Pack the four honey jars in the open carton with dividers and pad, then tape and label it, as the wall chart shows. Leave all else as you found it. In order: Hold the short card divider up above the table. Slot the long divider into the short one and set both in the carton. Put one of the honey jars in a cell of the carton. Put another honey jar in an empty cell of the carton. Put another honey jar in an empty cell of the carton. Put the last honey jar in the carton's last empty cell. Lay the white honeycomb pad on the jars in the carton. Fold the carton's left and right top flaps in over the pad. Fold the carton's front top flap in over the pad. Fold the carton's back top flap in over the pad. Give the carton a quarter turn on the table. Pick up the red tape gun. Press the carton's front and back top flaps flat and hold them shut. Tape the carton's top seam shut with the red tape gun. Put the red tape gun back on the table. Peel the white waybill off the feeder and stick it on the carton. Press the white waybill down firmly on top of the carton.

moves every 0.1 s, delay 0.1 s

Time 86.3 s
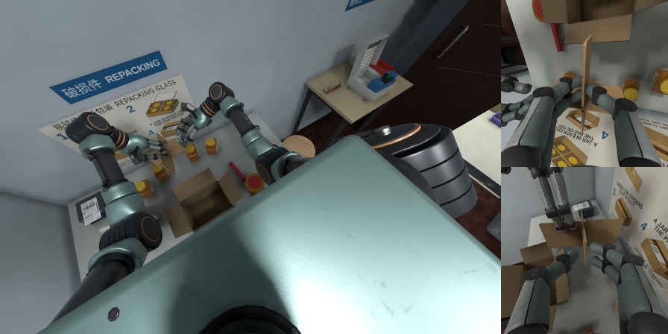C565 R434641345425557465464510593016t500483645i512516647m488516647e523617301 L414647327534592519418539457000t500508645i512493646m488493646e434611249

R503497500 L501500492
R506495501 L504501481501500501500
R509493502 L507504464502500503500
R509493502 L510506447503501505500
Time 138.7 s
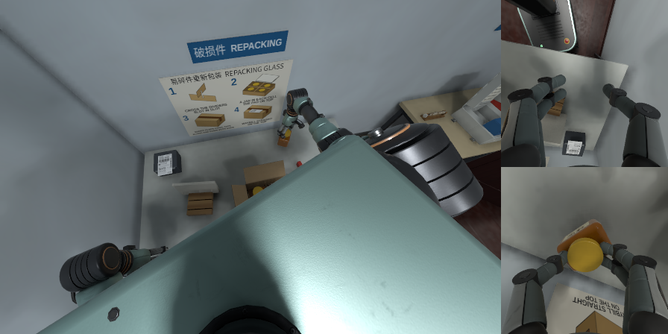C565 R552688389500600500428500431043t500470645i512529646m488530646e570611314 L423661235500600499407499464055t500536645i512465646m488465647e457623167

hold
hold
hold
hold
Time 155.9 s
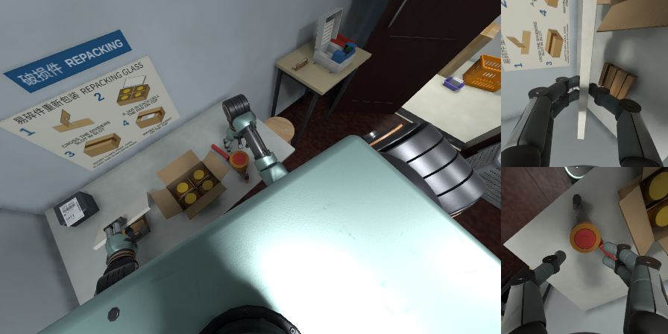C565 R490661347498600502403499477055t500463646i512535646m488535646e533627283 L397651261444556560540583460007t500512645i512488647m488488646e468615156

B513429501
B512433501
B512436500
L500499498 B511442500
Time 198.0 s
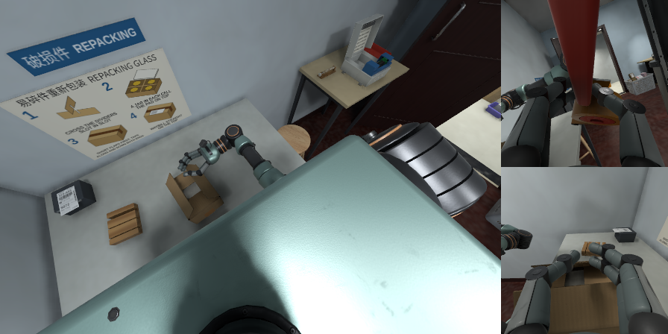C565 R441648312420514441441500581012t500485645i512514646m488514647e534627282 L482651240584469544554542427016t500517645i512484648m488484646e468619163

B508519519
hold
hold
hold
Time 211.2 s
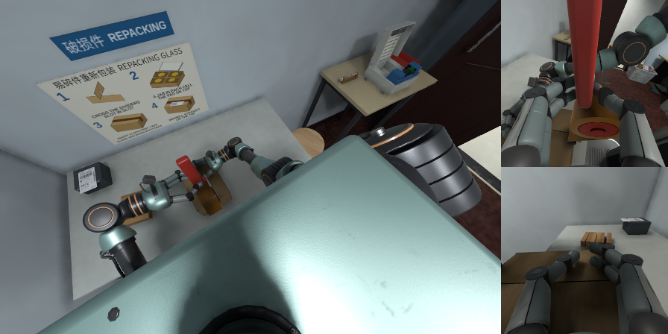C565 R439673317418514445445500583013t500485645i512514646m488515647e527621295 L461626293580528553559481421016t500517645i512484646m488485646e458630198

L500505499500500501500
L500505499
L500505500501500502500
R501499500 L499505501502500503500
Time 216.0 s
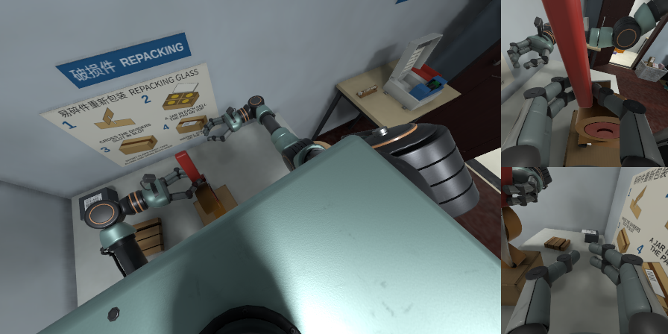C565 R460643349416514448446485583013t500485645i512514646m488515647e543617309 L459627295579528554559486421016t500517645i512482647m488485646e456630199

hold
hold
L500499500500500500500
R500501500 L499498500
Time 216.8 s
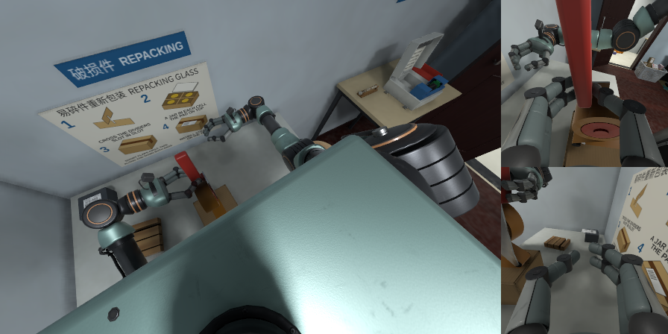C565 R460643349416514448446485583013t500485645i512514646m488515647e543618309 L459625295579528554559486421016t500517645i512483647m488485647e456631200

R500511499e499512501 Le498512504
R500513499e499514501 L500500499e498514505
R500515499e499516501 Le497516506
R500517499e499517501 Le497518507
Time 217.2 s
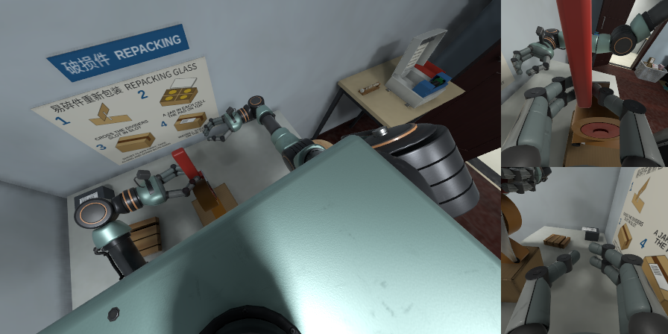C565 R460643349416514448446485583013t500485645i512514646m488515647e543617309 L459621295579527554559486421016t500517645i512483647m488485647e455630201

R500518499e499519501 Le496519508
R500519499e500520500 Le495520509
R500520499e500521500 Le495521510
R500521499e499521501 Le494521511
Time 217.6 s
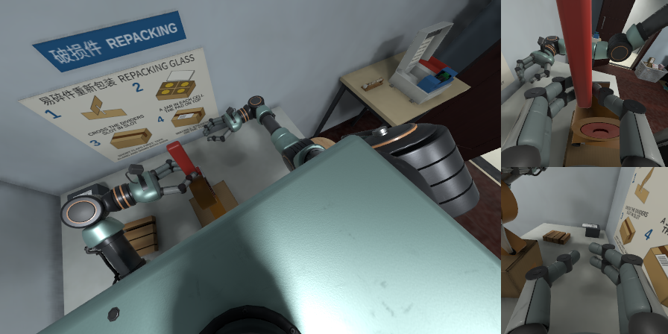C565 R460643349416514448446485583013t500485645i512514646m488515647e543619309 L459611295579528554559486421016t500517645i512483647m488485647e453631205

R500522499e499521501 Lt500478490i500523490m500515494e494521511
R500522499e499521501 Le494521512
R500523499e499521501 Le493521513
R500522499e499521501 Le493520513
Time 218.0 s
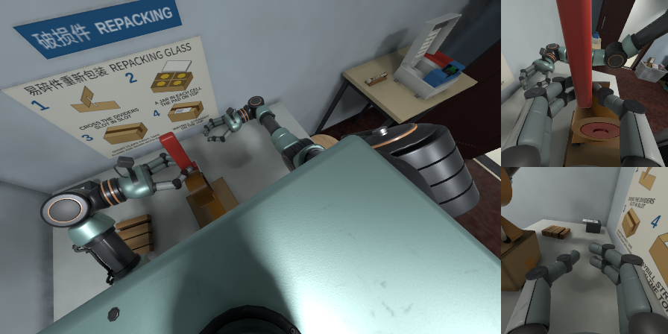C565 R460643349416514448446485583013t500485645i512514646m488515647e543619309 L459602295579528554559486421016t500517645i512483647m488485647e451631210

R501522499e499521501 Le493519513
R501521499e499520501 Le492518514
R500521499e499520501 Le492518514
R500520499e499520501 Le492518514
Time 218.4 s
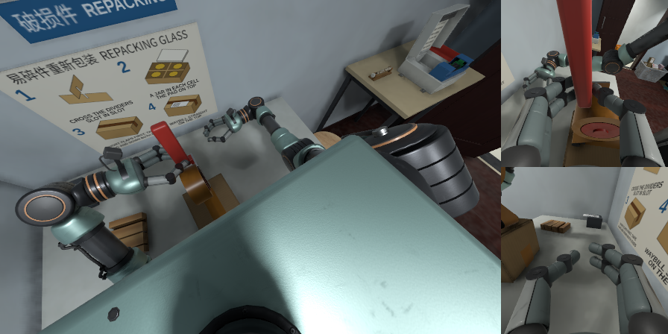C565 R460644349416514448446485583013t500485645i512514646m488515647e543617309 L459595295579528554559486421016t500517645i512483647m488485647e448629214

R500519499e499521501 Le492517515
R500517499e500521500 Le491517515
R500516499e500521500 Le491516516
R500515499e500519500 Le491515515
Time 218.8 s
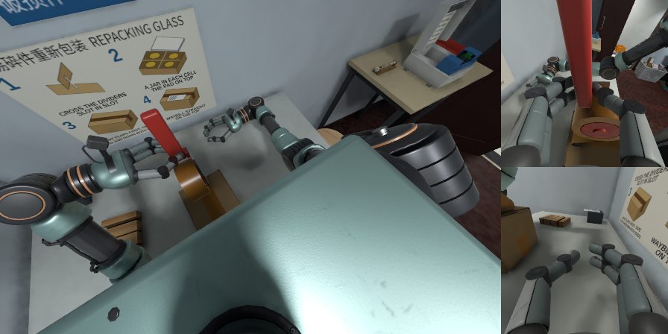C565 R460644349416514448446485583013t500485645i512514646m488515647e543617309 L459586295579527554559486421016t500517645i512483647m488485647e445628220

R501512499e500515501 L500501499e493511512
R501510499e500511501 Le495508508
R500508499e499508501 Le496506507
R500506499e499506501
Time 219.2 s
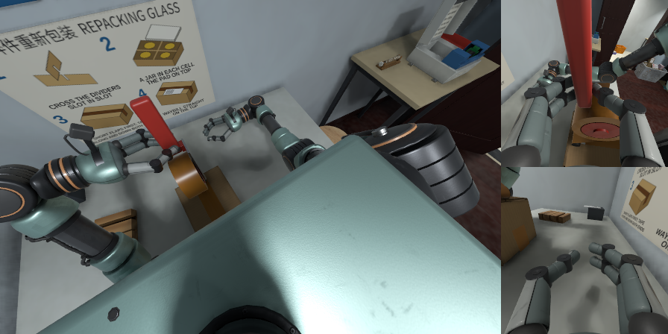C565 R461643349416514448446485583013t500485645i512514646m488515647e544618309 L459578295579527554559486421016t500517645i512483647m488485647e441626226

R500504499e499504501
R500502499e499502501
hold
R500500499
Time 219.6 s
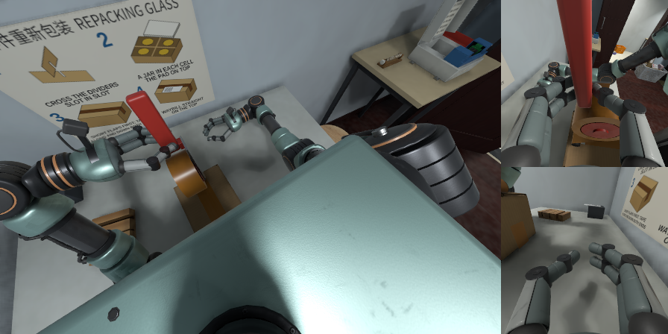C565 R460643349416514448446485583013t500485645i512514646m488515647e543618309 L459577295579527554559486421016t500517645i512483647m488485647e441625227

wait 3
L499501501
L497501503
L495501507
L493501509
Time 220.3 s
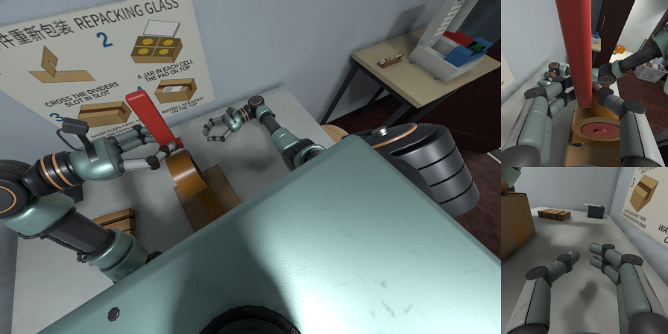C565 R460643349416514448446485583013t500485645i512514646m488515647e543617309 L458577296579527554559486421016t500517645i512483647m488485646e440625228

L492501511498500499500
L492501512496500498500
L491499513494500497500
L491498514492500495500
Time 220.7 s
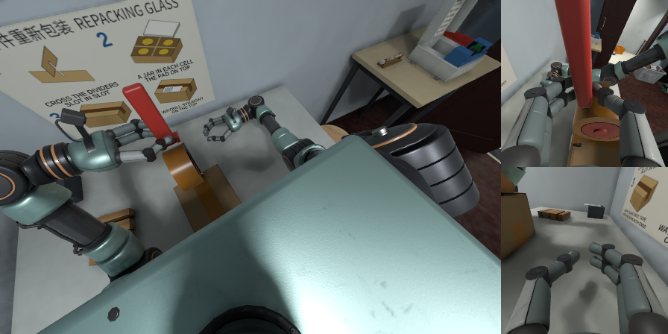C565 R460643349416514448446485583013t500485645i512514646m488515647e543617309 L455577301580528553559481421016t500517645i512483647m488485646e437623231

L491497514491500494500
L491497514491500494500t500478490i500520491m500517493
L489501516490499493500
L487505519488499492500
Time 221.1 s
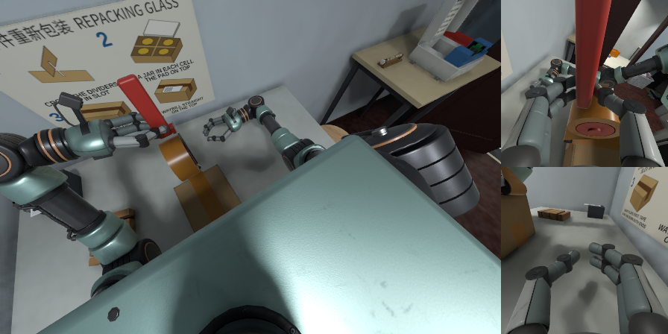C565 R461643349416514448446485583013t500485645i512514646m488515647e544618309 L451577307583528549556467424016t500517645i512485646m488484647e433619236

L485509522486500491500
L485511523485500491500
L484513524485500490500
L484513524485499490500
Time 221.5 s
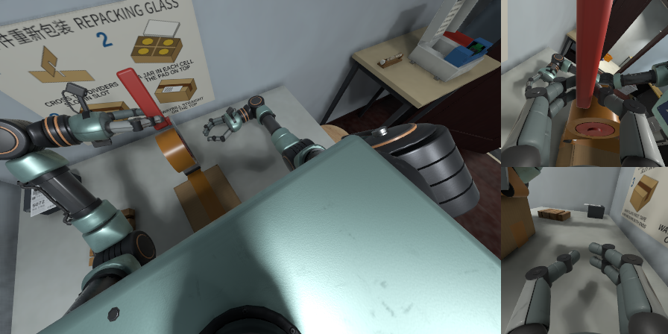C565 R461643349416514448446485583013t500485645i512514646m488515647e544618309 L445581317586526544550445433016t500517645i512485646m488484647e429615241

L485513523485499491500
L485514523484500490500
L487518520485500490500
L489523516485500490500
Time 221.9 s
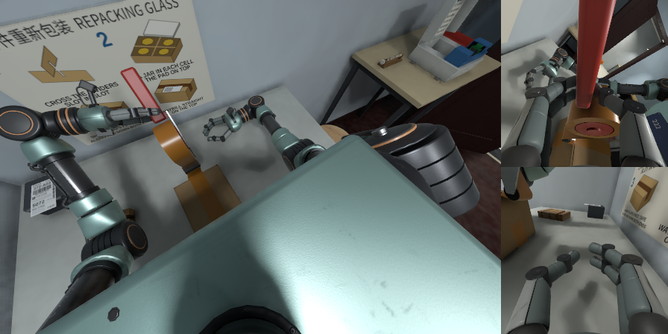C565 R461643349416514448446485583013t500485645i512514646m488515647e544618309 L438588327590522538541425447016t500517645i512485646m488484647e424610246

L491525513485499491500
L492526512484499491500
L492525511485500491500
L493523510487500491500
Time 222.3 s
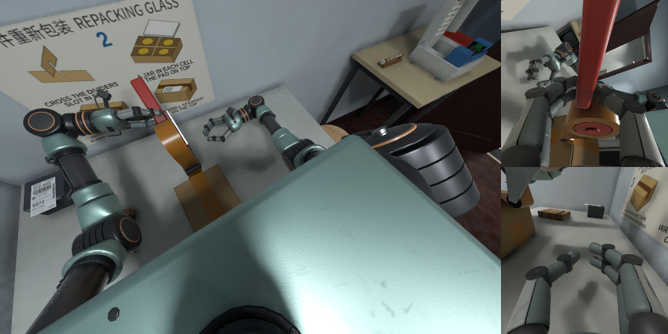C565 R461643349416514448446485583013t500485645i512514646m488515647e544618309 L434599333592517534530411465016t500517645i512485646m488483647e422607249

L495516508490500494500
L497511505493499496500
L499504501496499498500
L500500499i500519492m500519492
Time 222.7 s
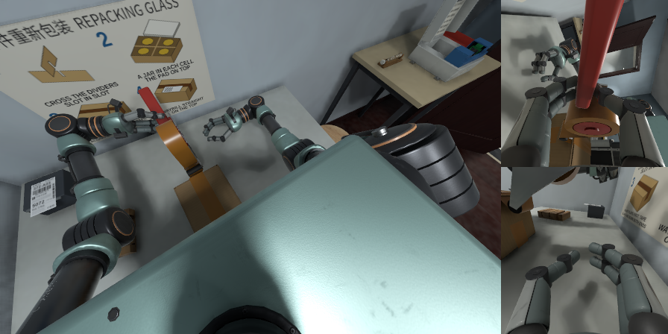C565 R461643349416514448446485583013t500485645i512514646m488515647e544618309 L432606337594514532522406475016t500517645i512485646m488483647e421604250

hold
hold
hold
L500498498499501499500
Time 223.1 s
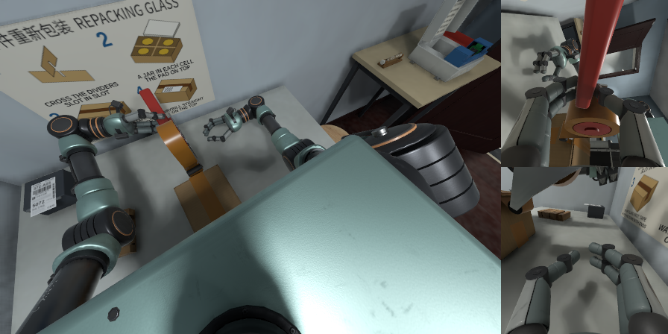C565 R461643349416514448446485583013t500485645i512514646m488515647e544618309 L432606337593514533522405477016t500517645i512485646m488483647e421604251

L501499498497501498500
L501500498495502497500
L502502496492502496500
L503503495491502494500
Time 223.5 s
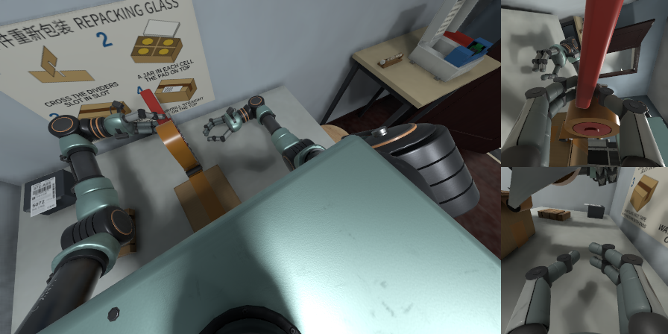C565 R461643349416514448446485583013t500485645i512514646m488515647e544618309 L432607337594513530519404480016t500517645i512485646m488483647e420603252

L504504494491502494500
L503503495492501495500
L502501495492500495500i500517493m500520492
L502501496492500495500
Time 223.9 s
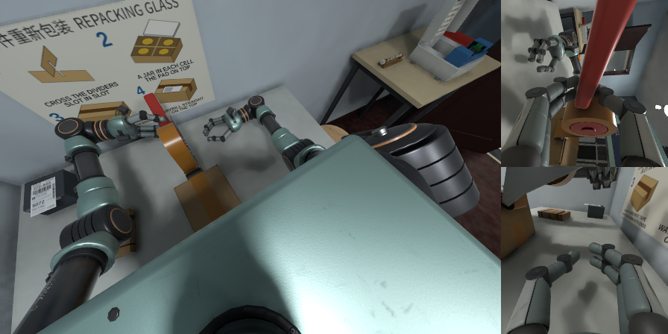C565 R461643349416514448446485583013t500485645i512514646m488515647e544618309 L433608335596510527513401490016t500517645i512486646m488482647e420603252

L502500496493500496500
L502500496495500497500
L502500496496500497500i500515494m500523491
hold
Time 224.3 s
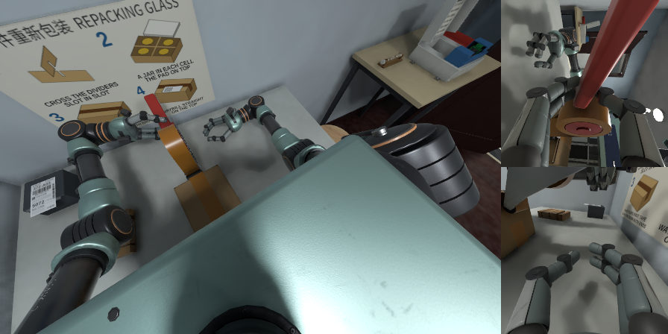C565 R461643348416514448446485583013t500485645i512514646m488515647e544618308 L434609334596507527508400497017t500518645i512487645m488481647e421603251

L502498497
hold
hold
L502499496
L503500495
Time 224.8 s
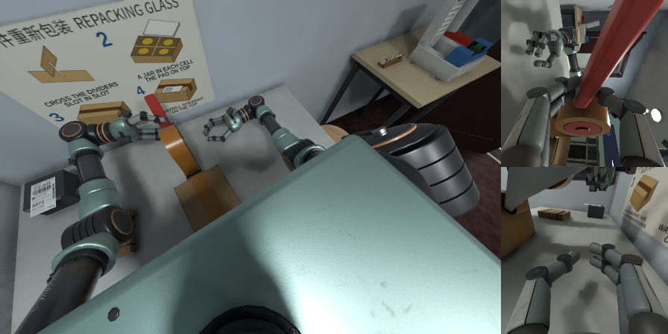C565 R461643348416514448446485583013t500485645i512514646m488515647e544618308 L434609334596507527508400498017t500518645i512487645m488481647e421603251

L503504495
L503507495i500513495
L503509496
L502510496
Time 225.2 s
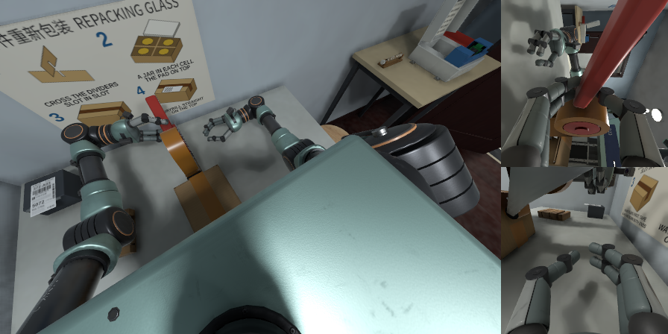C565 R461643348416514448446485583013t500485645i512514646m488515647e544618308 L434612333596507527508400497017t500518646i512487645m488480647e421604250

L502510497
L502510497
L502510497
L502508497
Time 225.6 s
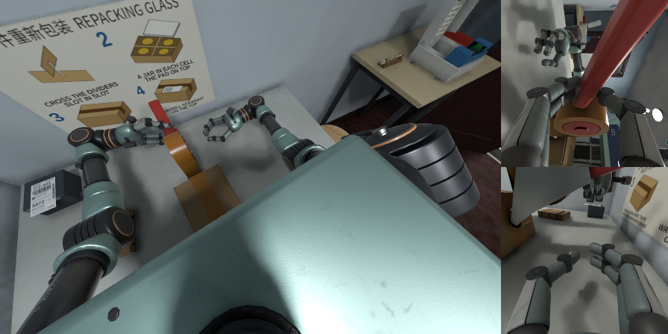C565 R461643348416514448446485583013t500485645i512514646m488515647e544618308 L434616333596507527508400497017t500518646i512487645m488480647e421604250

L502505497
L502503497498500499500
L500502499501500501500
L499502502504500503500
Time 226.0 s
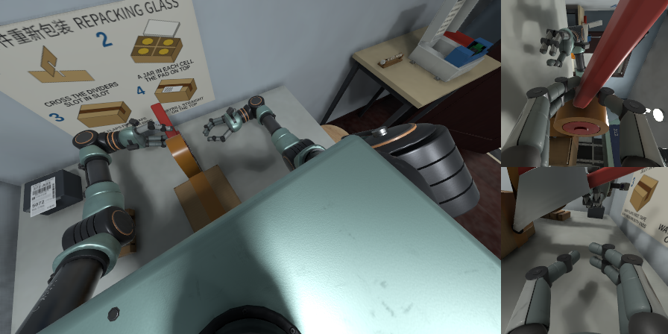C565 R461643348416514448446485583013t500485645i512514646m488515647e544618308 L434619333596507527508400497018t500518646i512487645m488480647e421604251

L497499504508500505500
L497493504511500507500
L500482499513500509500
L504470493514500509500
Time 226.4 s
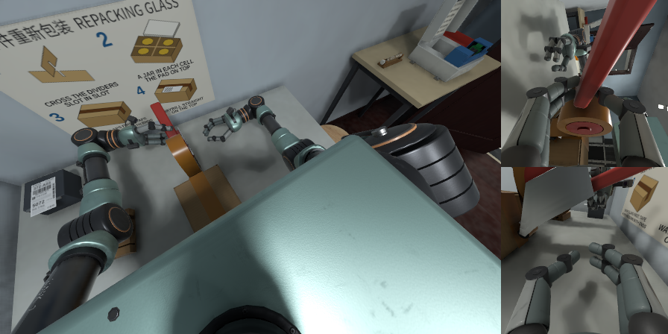C565 R461643349416514448446485583013t500485645i512514646m488515647e544618309 L433618336595512528517403483017t500518645i512487646m488481647e421603251

L507464488514500509500
L507462487514500509500
L507464489514500508500
L507463489515500508500
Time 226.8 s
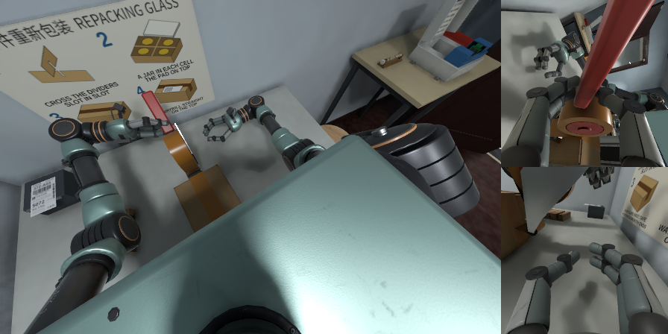C565 R461643349416514448446485583013t500485645i512514646m488515647e544618309 L435607332593519531529411466017t500518645i512487646m488481647e423608248

L507464487515500509500
L508465485514500509500t500477489i500513495m500524490
L510465483514501509500
L511466482514501508500
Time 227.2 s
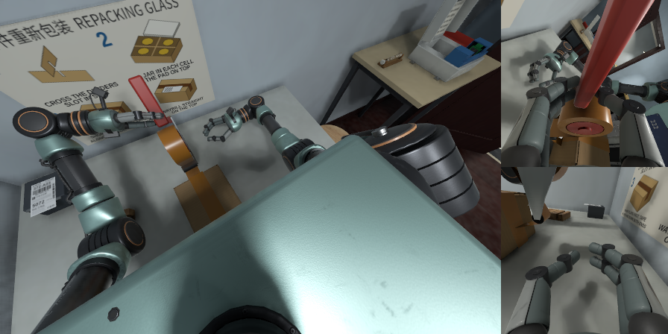C565 R461643349416514448446485583013t500485645i512514646m488515647e544618309 L438591327589525537543427446017t500518645i512487646m488481647e426611245

L511465483514500508500
L510463484514500508500
L507459488512500507500
L504457492510501506500
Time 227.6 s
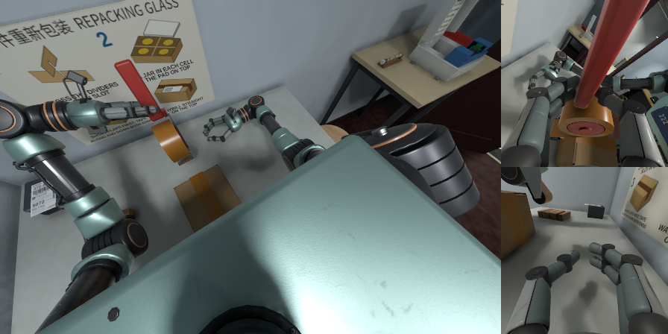C565 R461643349416514448446485583013t500485645i512514646m488515647e544618309 L443576321586529542551446433017t500518645i512486646m488481647e426610246

L502465496507501504500
L501477498505500503500
L500487498
hold
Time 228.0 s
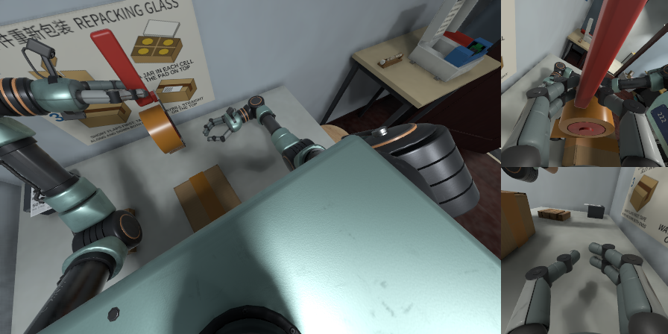C565 R461643349416514448446485583013t500485645i512514646m488515647e544618309 L443565319584530545554456428017t500518645i512486646m488482647e424607249

hold
hold
hold
L498501494504501503500
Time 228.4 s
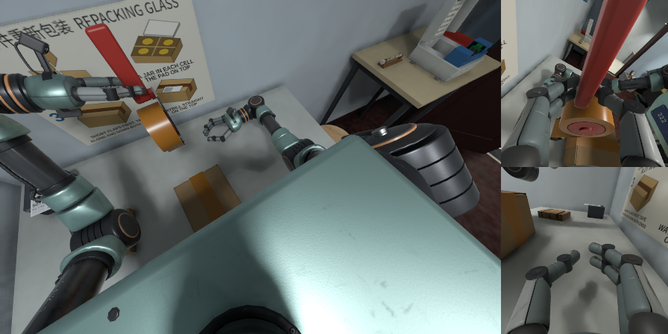C565 R461643349416514448446485583013t500485645i512514646m488515647e544618309 L443564319584530545554457428017t500518645i512486646m488482647e423606250

L496503489509503506500
L493505484513505510500i500512496
L491506481516506512500
L491506481518506513500
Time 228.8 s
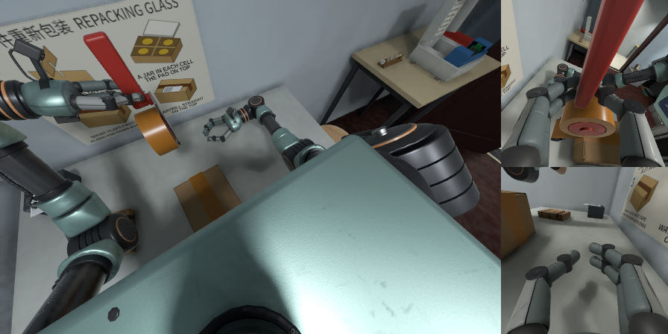C565 R461643349416514448446485583013t500485645i512514646m488515647e544618309 L441566315583533546554474420017t500518645i512486646m488482647e419608245

L492506482518507514500
L492506483517508514500
L493506483517508514500
L493506484517508514500
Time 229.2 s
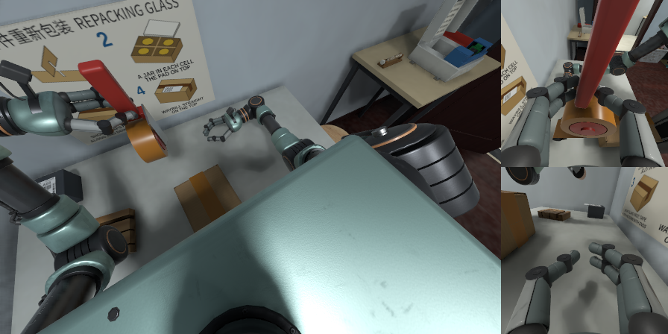C565 R461643349416514448446485583013t500485645i512514646m488515647e544618309 L437569308580537546548506412017t500518645i512486646m488482647e414610238

L493505484518509515500
L493504485517510515500
L494504485516510515500
L494504486516510515500
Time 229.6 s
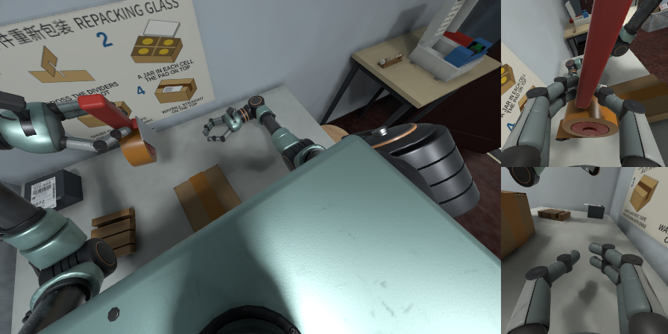C565 R461643349416514448446485583013t500485645i512514646m488515647e544618309 L434572302578543546532537412016t500518645i512486646m488483647e410610232

L494504486517510515500
L494504486517511515500
L494504486516511514500
L494504487516512514500t500477489i500514494m500520490
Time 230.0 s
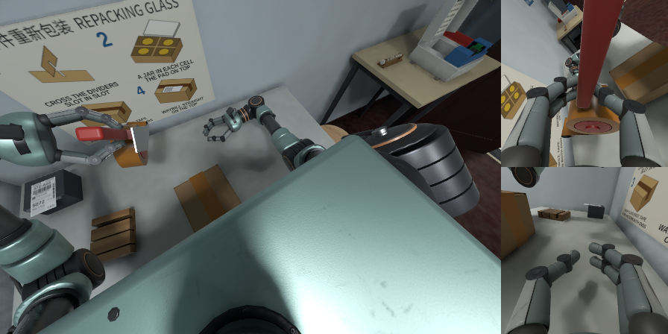C565 R461643349416514448446485583013t500485645i512514646m488515647e544618309 L432574297575548545511558420016t500518645i512485647m488484647e406610227

L495504487516512515500
L495504486515513515500
L495504487515513514500
L494504487515513514500
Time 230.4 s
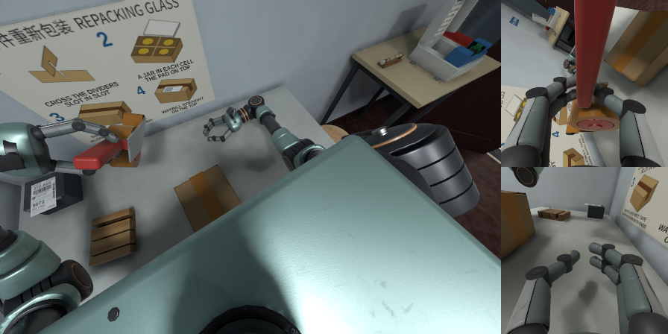C565 R461643349416514448446485583013t500485645i512514646m488515647e544618309 L429577291572554543481575437016t500518645i512485647m488485646e401609220

L494503487515514514500
L495503487515515514500
L495504487515515514500
L495504487514515514500
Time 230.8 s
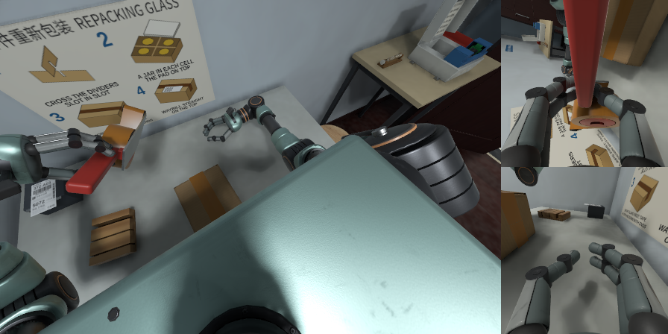C565 R461643349416514448446485583013t500485645i512514646m488515647e544618309 L427579287570559541459580456016t500518645i512484647m488485646e398607216

L494504487514515514500
L495503487514516513500
L495503488514516512500
L495503487514517513500i500517494m500518492
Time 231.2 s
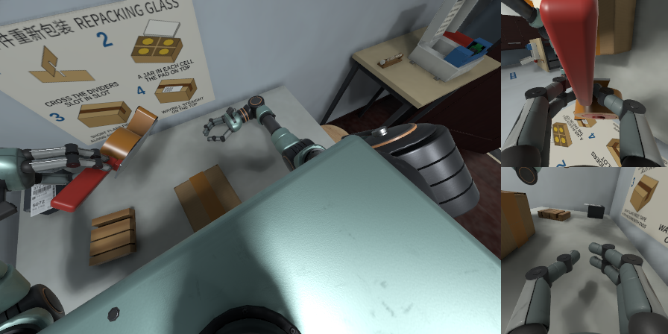C565 R461643349416514448446485583013t500485645i512514646m488515647e544618309 L424582281566565537435574486016t500518645i512484647m488485646e394605209

L495504487513517513500
L495504487513518512500
L495504488513518511500
L494504487512518511500
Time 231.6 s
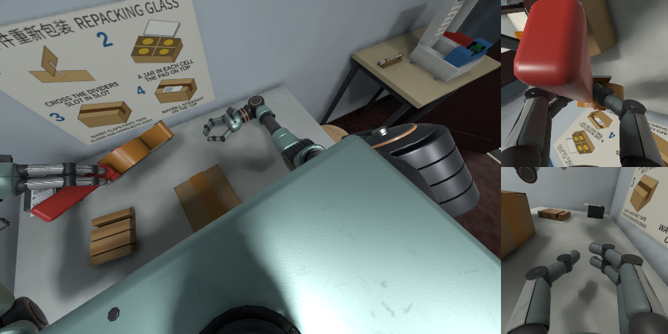C565 R461643349416514448446485583013t500485645i512514646m488515647e544618309 L422584276563570533423562517016t500518645i512484647m488485646e392603204

L494504487512519511500
L494504487512519510500
L495504487512519510500
L495504486511519509500
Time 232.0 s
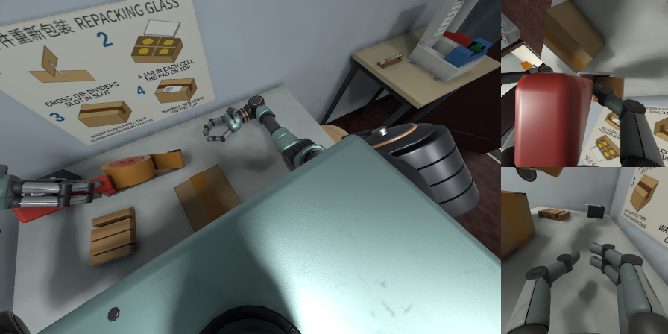C565 R461643349416514448446485583013t500485645i512514646m488515647e544618309 L419587271560575528423544547016t500518645i512484647m488485646e390600199

L494504486511520509500
L493504486511521509500
L494504486510520508500
L494505485510521508500
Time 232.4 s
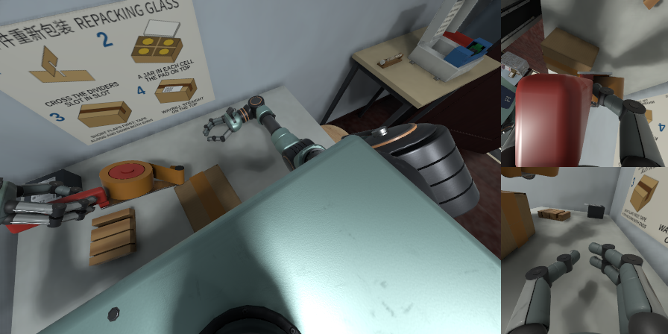C565 R461643349416514448446485583013t500485645i512514646m488515647e544618309 L416590265557579522436526572016t500518645i512484647m488485646e388597194

L493505484510521507500
L493505484510521507500
L493506483509521506500
L493506483509521505500
